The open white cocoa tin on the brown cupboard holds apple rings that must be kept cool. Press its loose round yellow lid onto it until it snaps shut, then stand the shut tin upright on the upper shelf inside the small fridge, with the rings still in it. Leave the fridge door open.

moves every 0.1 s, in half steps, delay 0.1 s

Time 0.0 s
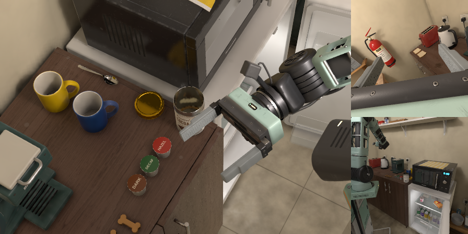C561 R500726349421507439443528577110e615673377

hold
R501504499
R501516499e500518500
R499534499e500536500
R499548499e499546501
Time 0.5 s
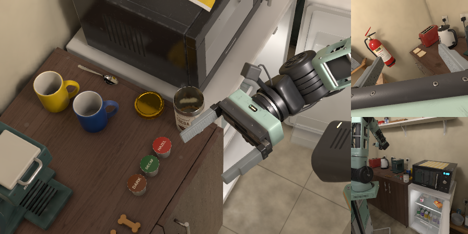C561 R500728349421507439443528577110e615674377

R501554499e493546501
R501550499e496544501
R500544497e500542500
R499542499e500542500
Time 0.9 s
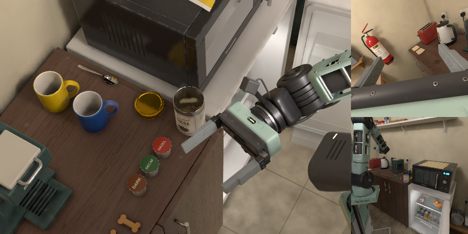C561 R500738349421507439443528577110e614683377

R500542500e500544500
R501536499e504542499
R501528499e508540497
Re507524499
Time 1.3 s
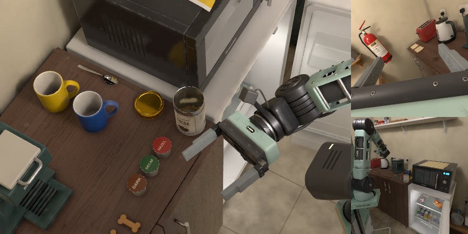C561 R500747349421507439443528577110e614692377

hold
hold
hold
hold
R496504499506500494500
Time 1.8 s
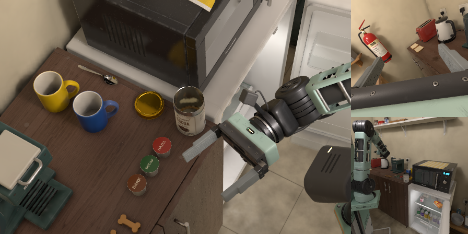C561 R500748349421507439443528577110e615695377

R492506500510502487500
R487512507517504480500
R485520516520506474500
R480528531523508472500
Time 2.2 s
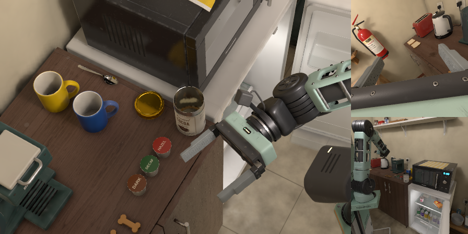C561 R498750350421517441446527580110e616695376

R479534541524512473500
R478542554524516473500
R479546561523518472500
R481552571521518473500
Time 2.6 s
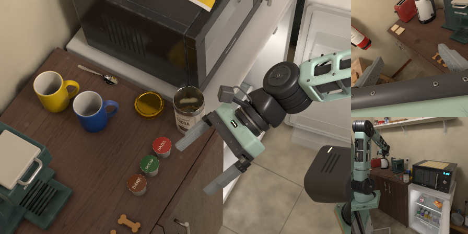C561 R494757358423542452458523588110e615695376

R481556579520520474500
R482560586518522473500
R481562591518524473500
R482564595515524473500
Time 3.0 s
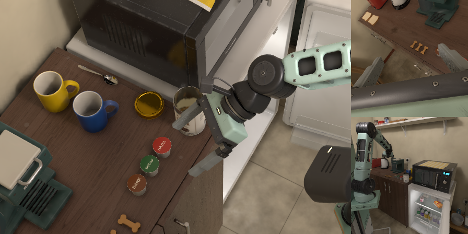C561 R489768375427562470474516595110e608697378

R483566596514524474500
R485566598513526476500
R485564595511526477500e435532492
R486564596508524477500e432538495
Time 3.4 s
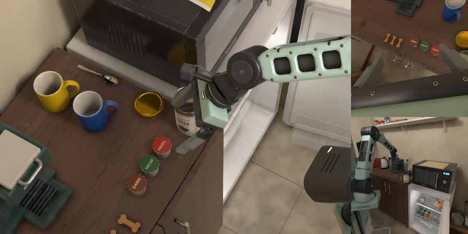C561 R485782395437576489494509599110e597702379

R488564595507524479500e429544500
R489560593506524480500
R490556583504522482500
R492548574503520486500
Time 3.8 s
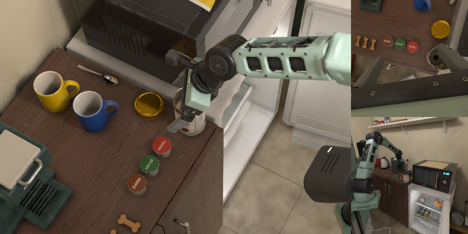C561 R482795415449586503512504599110e583711379

R495540559503516489500
R496528544503512492500
R497520531501508493500
R499510516
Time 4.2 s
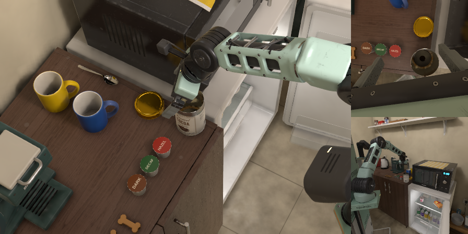C561 R481804428458590510524500597110e573719381

hold
hold
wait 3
R501496496
hold
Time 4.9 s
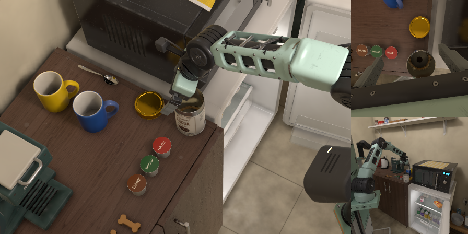C561 R480806430459591511525500597110e572721382

hold
hold
R484508513499500496500
R468520530497500492500
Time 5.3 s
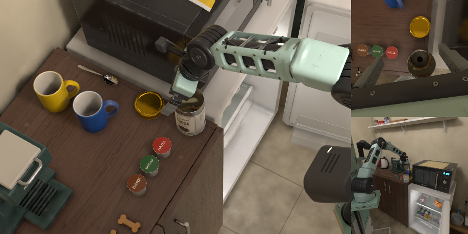C561 R480805430459591511525500597110e572721381

R448536547496502487500
R439544553497502486500
R444554548497500486500
R451556541497500489500
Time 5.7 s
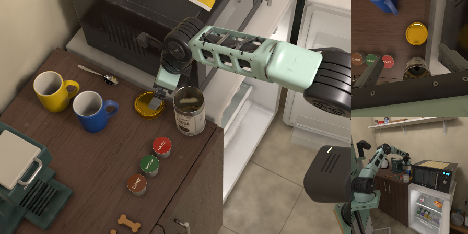C561 R471812438467594509526500596110e560737389

R459564533497502492500
R473578521499502496500
R486588509
R494582503500500500500
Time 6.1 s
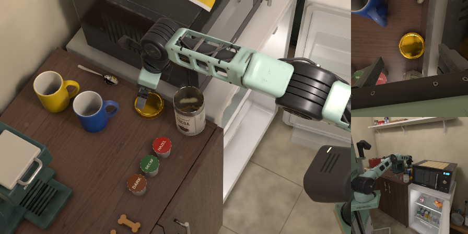C561 R462826446474596507527500596110e552762401

R499566499
R500546500
R500532497
hold
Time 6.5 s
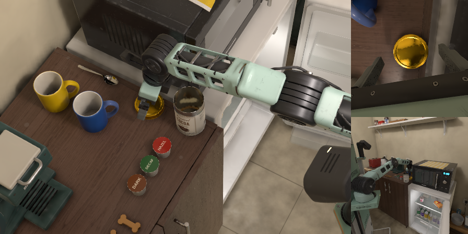C561 R462840446475597507527500596110e550770402

hold
hold
R501498499
R501500499
R501512499
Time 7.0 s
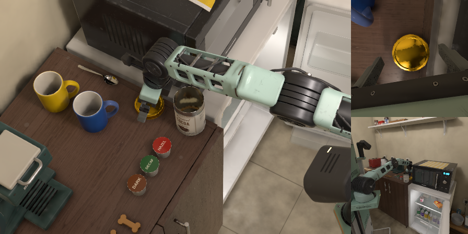C561 R462843446475596507527500596110e550771402

R501526499
R501532499
R500526500
R501516499
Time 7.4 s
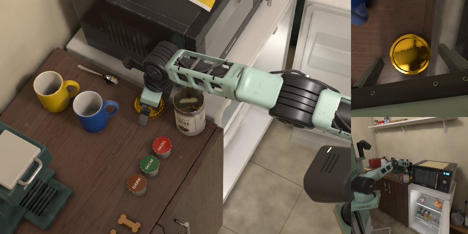C561 R462848446475596507527500596110e550774402

R501506499
hold
hold
R500498497500500500460
R500498497500500500460
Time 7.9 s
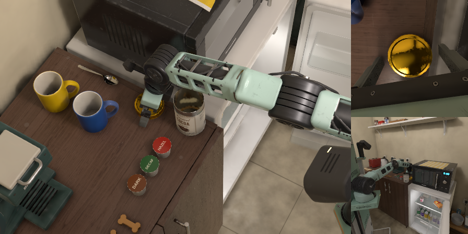C561 R462850446475596507527500596110e550775402

R501498499501500501460
hold
R501498499500500500460
R501500499500500500490
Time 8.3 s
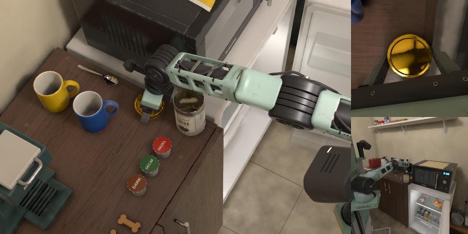C561 R462850446474596507527500596083e550774402

R500490500500500500490
R501468499500500500490
R501438499
R504410496
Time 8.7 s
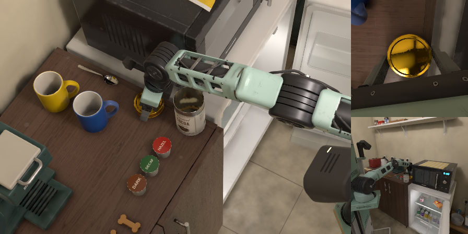C561 R462846446474596507527500596083e550773402

R507394496
R513386493
R524390487
R545402474
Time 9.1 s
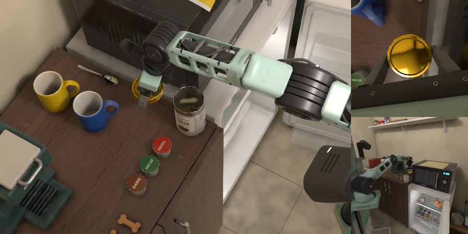C561 R463825445474596507527500596083e552761400

R568424466
R585456457
R589486456
R580502459
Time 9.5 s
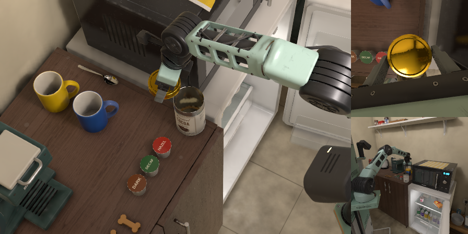C561 R478812438473596507527500596083e561736391

R564510470e530452465
R544518479e515474476
R524518487e507490490
R511512494e503498497
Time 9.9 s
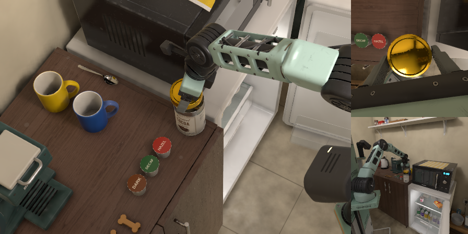C561 R489815433474596507527500596083e568724383

hold
hold
hold
R501500499503500506500
R504500499506500514500
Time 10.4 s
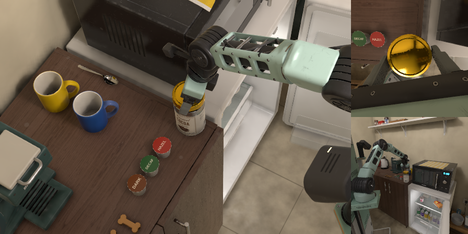C561 R490816432474596507527500596083e569724383

R506500497506500520500
R506502497504500518500
R504506499503500511500
R501508499
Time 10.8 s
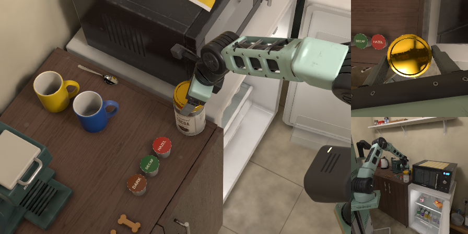C561 R491816432463593510527500596083e573720383

R499506499
R494502500
R493500501
R493500501
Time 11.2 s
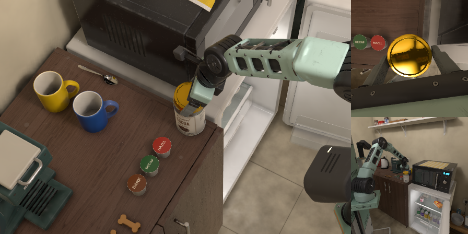C561 R490818432462592511527500596083e573720384

R496502499499500496500
R497506500499500490500
R499510499497500486500
R501512499497500486500
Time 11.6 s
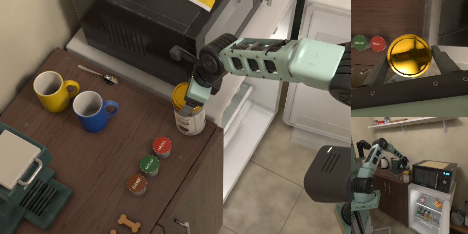C561 R489818433465593510527500596083e571722384

R501512499496500487500
R501506499497500492500
hold
hold
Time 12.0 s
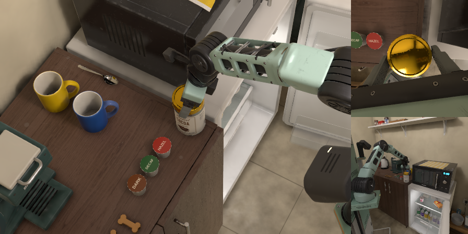C561 R490821433474596507527500596083e567726384

hold
R499504499
R499510499
R499514499
R501512499
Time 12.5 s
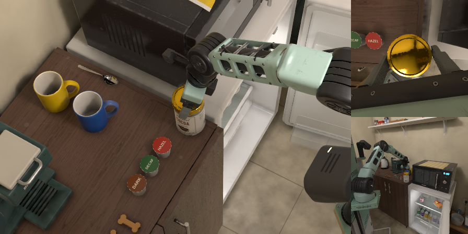C561 R489822433474596507527500596083e566727384

R501514499
R500516497
hold
R499514499
